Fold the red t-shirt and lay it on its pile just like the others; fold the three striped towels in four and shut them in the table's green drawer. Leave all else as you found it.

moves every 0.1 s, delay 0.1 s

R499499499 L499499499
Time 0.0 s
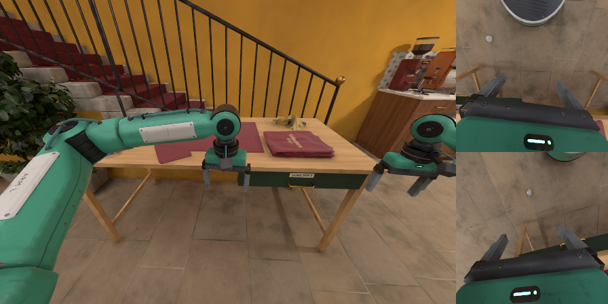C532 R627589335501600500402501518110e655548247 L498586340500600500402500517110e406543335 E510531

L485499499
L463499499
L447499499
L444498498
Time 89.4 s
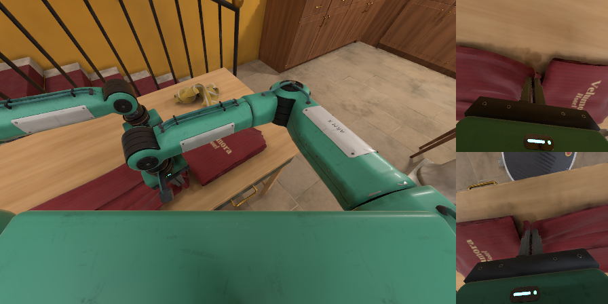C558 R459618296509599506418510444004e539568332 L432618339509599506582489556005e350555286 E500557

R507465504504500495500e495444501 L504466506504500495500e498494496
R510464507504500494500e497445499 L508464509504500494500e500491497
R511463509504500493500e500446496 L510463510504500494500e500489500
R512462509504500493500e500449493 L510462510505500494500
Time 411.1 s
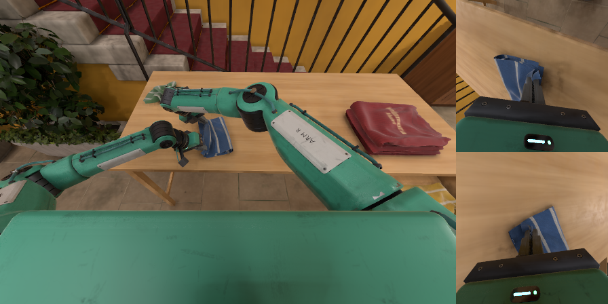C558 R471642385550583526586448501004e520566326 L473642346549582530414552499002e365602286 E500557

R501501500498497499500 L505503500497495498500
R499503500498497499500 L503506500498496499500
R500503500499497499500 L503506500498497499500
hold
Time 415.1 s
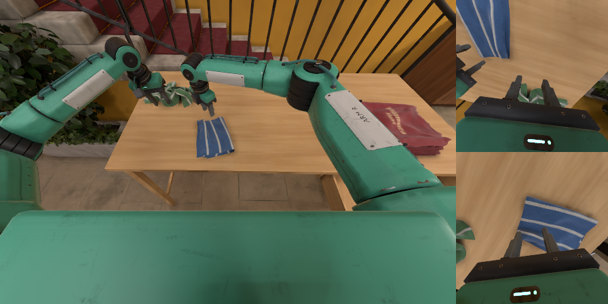C558 R476624384511599508565498424043e552558335 L429608383513597520401514496044e364575302 E500557

R502501505500515505500 L483491540501501505500
R503501505500515505500 L484490540501501505500
R503502504499515504500 L484490540501501505500
R503501504499515504503 L484490539501501505503e525485523
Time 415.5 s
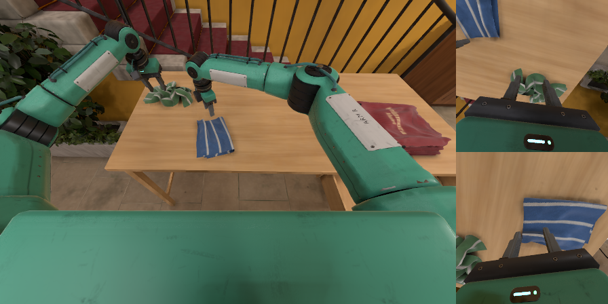C558 R477625387506600505543502410047e553561335 L420604403506598520400506498048e375570313 E500557

R502501505500515504500 L483490539501501504500e527483523
R502501505500514504500 L484490537501501504500
R502500502500508503500 L491494523
L498497507502500502500
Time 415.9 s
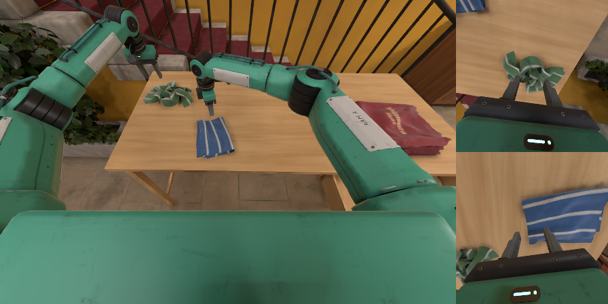C558 R477626389501600503525503403050e554562335 L413601418501598520400502500051e384565320 E500557

hold
R500499498
L501500499500500500500
L502500499
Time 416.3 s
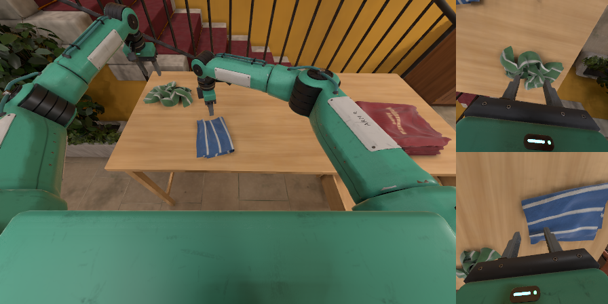C558 R477626389500600503523503403050e555562335 L412600420500598521400500500051e385564321 E500557

R502499499
R503499499
hold
hold
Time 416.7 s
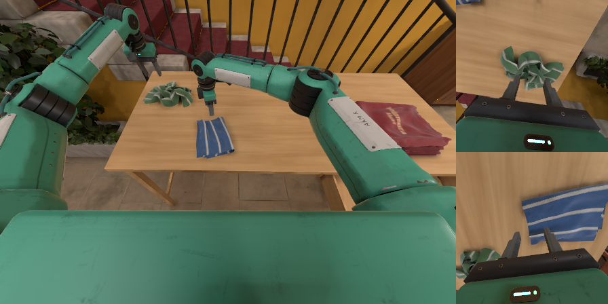C558 R478626389500600503523503403050e555562335 L412600420500598521400500500051e385564321 E500557

hold
R499513500498500500500e489506498
R497526500496500499500
R496531501495501499500
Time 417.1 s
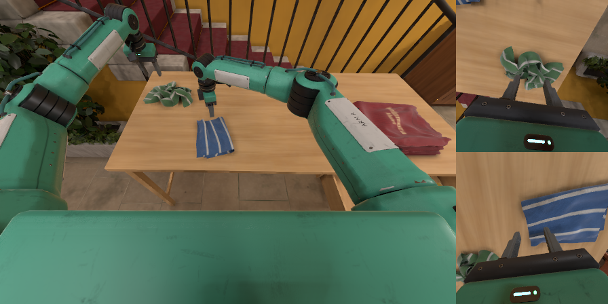C558 R477632390501600500523500403050e551565334 L412600420500598521400500500051e385564321 E500557

R497529501496501500500
R499521500498500500500
R500513499
R501510499
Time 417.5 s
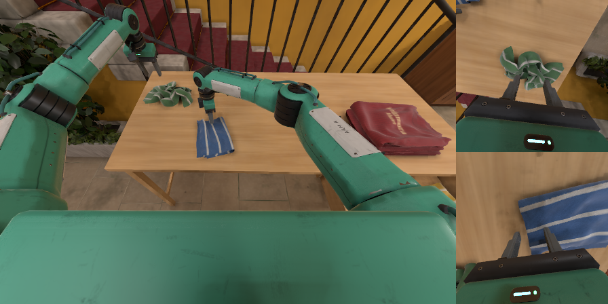C558 R476642390501600496522495403050e546571332 L412601420500598521400500500051e385564321 E500557

R501510498
R501508498
R501505499
R501504499
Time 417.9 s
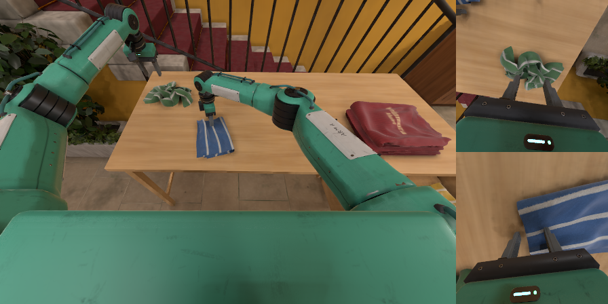C558 R476646390501600496522496403050e545573332 L412601420500598521400500500051e385564321 E500557

R501504498500500500494
R502503497
R502503496500500500493
R502504495
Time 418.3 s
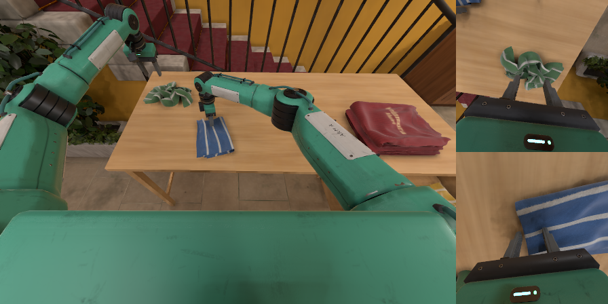C558 R476647390501600495522495403037e545574332 L412601420500598521400500500051e385564321 E500557

R502504495501500500492
R502504494
R502504495500500501492
R503504494
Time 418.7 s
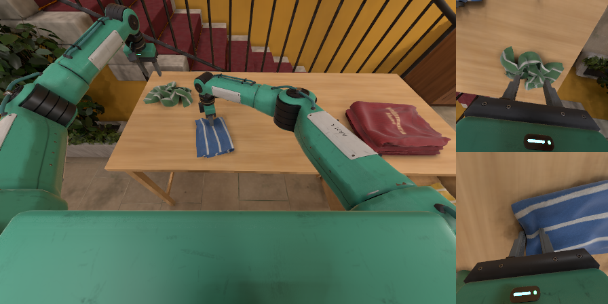C558 R476647388501600496522496403023e547574332 L412601420500598521400500500051e385564321 E500557

R503504494500500500490e502499500
R503504494
R502504494500500500494
R502504493
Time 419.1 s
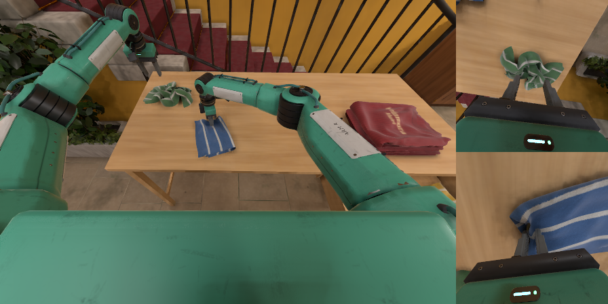C558 R476647387501600496522496403013e548573333 L412601420500598521400500500051e385564321 E500557

R503505494500500500494
R503505494500500500494
R503505494
R503505495
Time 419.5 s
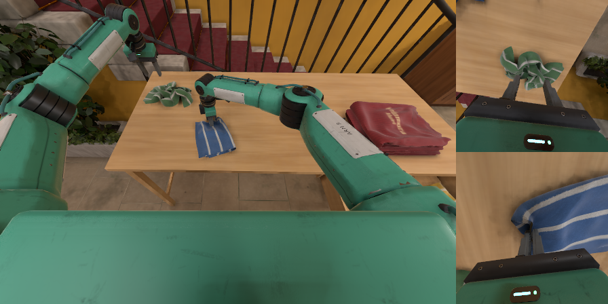C558 R477647385501600497522497403005e551573333 L412601420500598521400500500051e385564321 E500557

hold
hold
R502498495
R503491494501500500500
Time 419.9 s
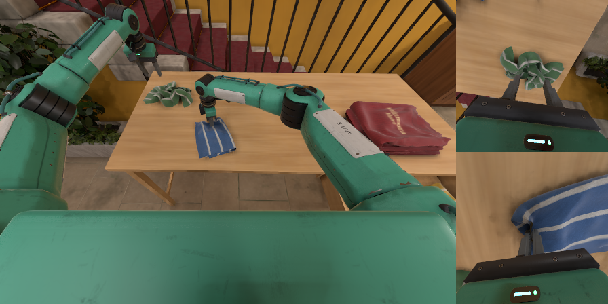C558 R477646385501600496522496403004e552573333 L412601420500598521400500500051e385564321 E500557

R503486495502500500495
R502483495502500500500
R501483495
R502483496501500501500
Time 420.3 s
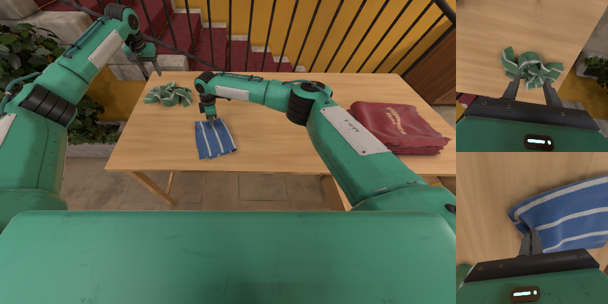C558 R477641383501600499522499403003e555570334 L412600420500598521400500500051e385564321 E500557

R503481495501500501500 L501499499
R503478493
R502476492500501500500
R503476492
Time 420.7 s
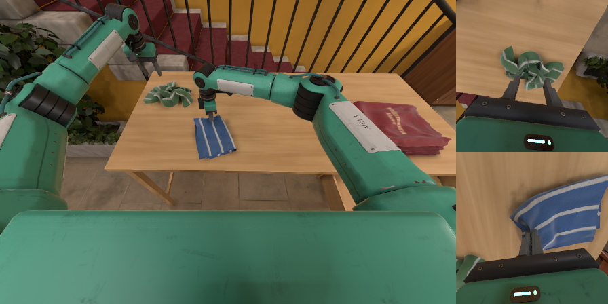C558 R478631380500600500522500402003e559565334 L412601420500598521400500500051e385564321 E500557

R503477492e503486502
R503478493500501500500
R502486495
hold
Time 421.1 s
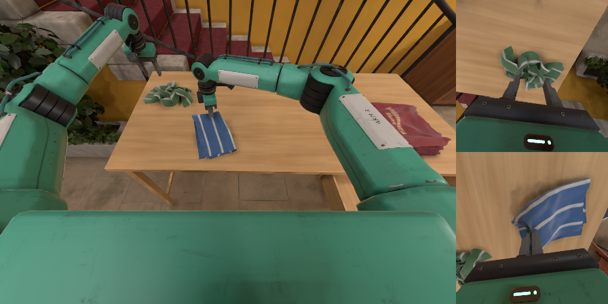C558 R479623378500600500521500402003e562560335 L412600420500598521400500500051e385564321 E500557

R501499498
hold
R501499499
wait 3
R501501499
R500509502
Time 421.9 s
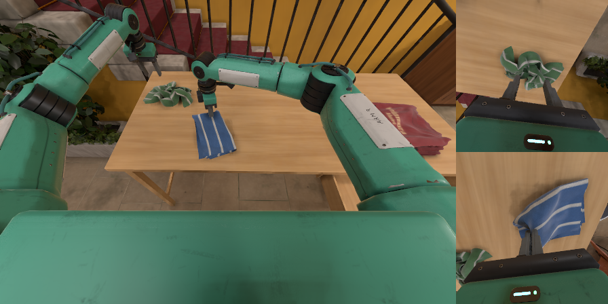C558 R479623378500600500521500402003e562560335 L412601420500598521400500500051e385564321 E500557

R499517505500499500500
R499521506
R499522505501499500500
R499522505
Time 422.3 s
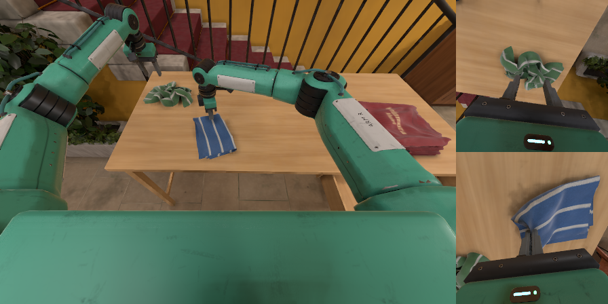C558 R478631380500600499522499402003e560564335 L412601420500598521400500500051e385564321 E500557

R499520506
R500516504
R500512503
R500510503
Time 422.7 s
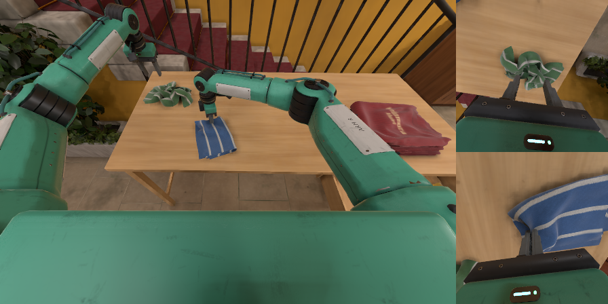C558 R478640383500600500522500402003e556570334 L412601420500598521400500500051e385564321 E500557

R500509502
R501509503
R501509503500499500510
R500505502500499500509
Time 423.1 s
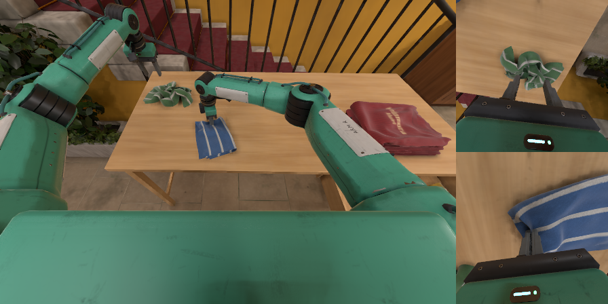C558 R477644385500600500522500402005e554572333 L412601420500598521400500500051e385564321 E500557

R500500502500500500510e491498500
R500498503
R500498504501500500511
R500498503
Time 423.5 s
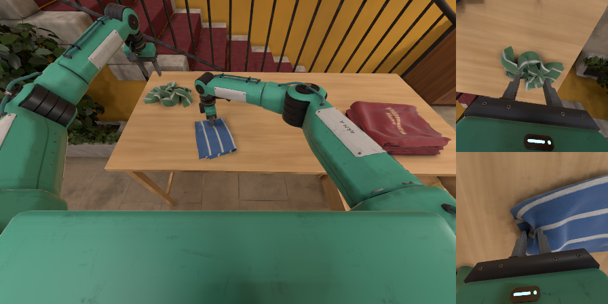C558 R477645387501600500523500403034e552572333 L412601420500598521400500500051e385564321 E500557

R501498503500500501511
R500498503
R500497502500500500509
R500492500
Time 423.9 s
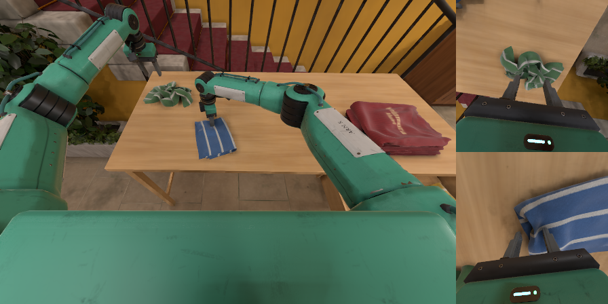C558 R476644388500600500523500403054e550572333 L412601420500598521400500500051e385564321 E500557

R501488498501500500509
R501486497
R501485497500500500509
R501485497
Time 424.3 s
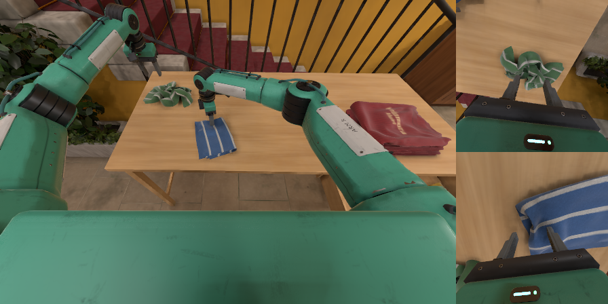C558 R476640388500600500523500403072e551570333 L412601420500598521400500500051e385564321 E500557

R501486497
R501491498
hold
hold
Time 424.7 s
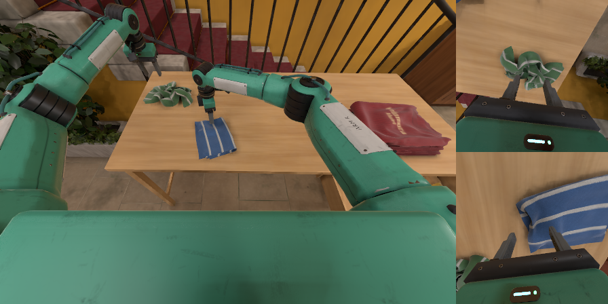C558 R476635387500600500523500403072e552567334 L412601420500598521400500500051e385564321 E500557

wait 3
R501498499
hold
R501498498
hold
hold
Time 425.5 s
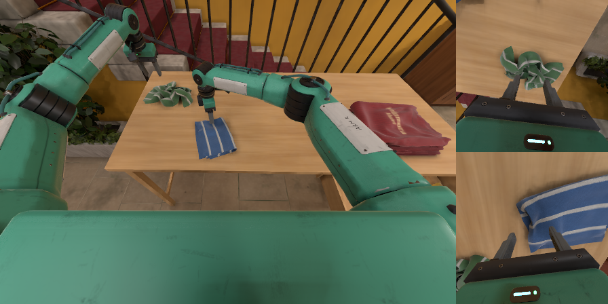C558 R476635387500600500523500403072e553567334 L412601420500598521400500500051e385564321 E500557

hold
R501505498499499500500
R501512496499498500500
R502514495499497500500
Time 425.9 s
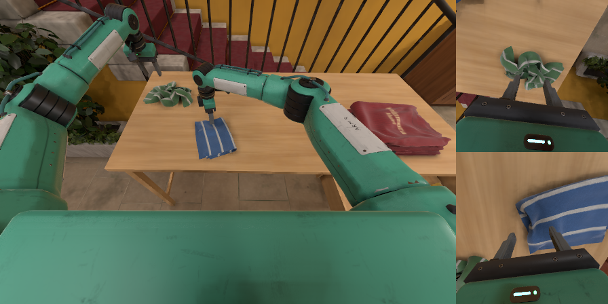C558 R476637387500600499524499403072e552568334 L412601420500598521400500500051e385564321 E500557

R502514495499496500500
R502514495499497500500
R502513495499497500500
R501509497
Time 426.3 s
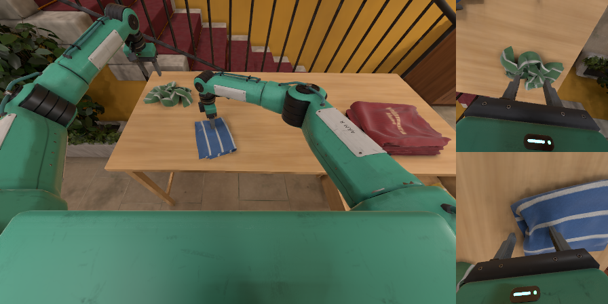C558 R477643385501600497528497404072e552572333 L412601420500598521400500500051e385564321 E500557

R501505498
R501503499
R501504499
R501504499e493500500
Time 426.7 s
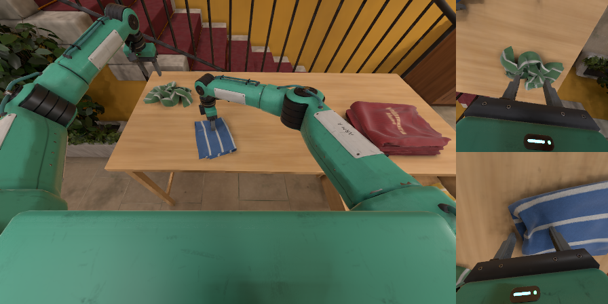C558 R477647385501600497529497404072e551574333 L412601420500598521400500500051e385564321 E500557

R501503498500500500492
R502504497
R502504496500500500492
R502503495
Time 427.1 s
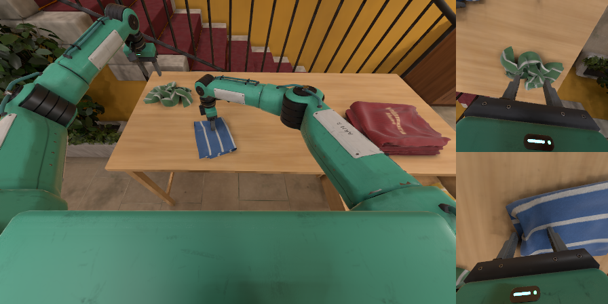C558 R477647385501600496529496404056e551573333 L412600420500598521400500500051e385564321 E500557

R502504495501500500491
R502504494
R503504495501500500493
R503504494
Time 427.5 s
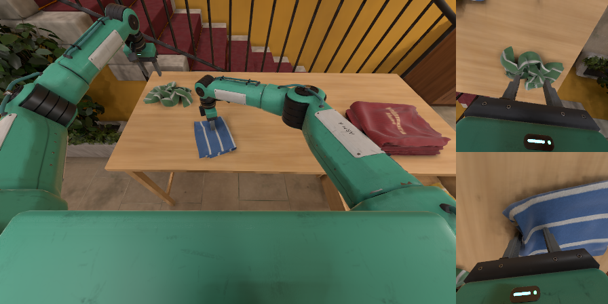C558 R477647383501600496529496405040e552573333 L412601420500598521400500500051e385564321 E500557

R503504495500500500492
R503504494
R503504494500500500492
R503504494
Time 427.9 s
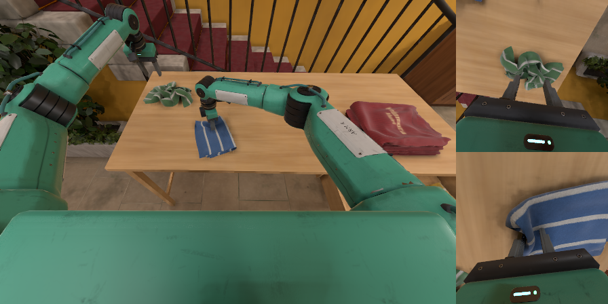C558 R478647382501600496529496405025e554573333 L412601420500598521400500500051e385564321 E500557

R503504495501500500490
R503504494501500500490
R503505494500500500493
R503505494
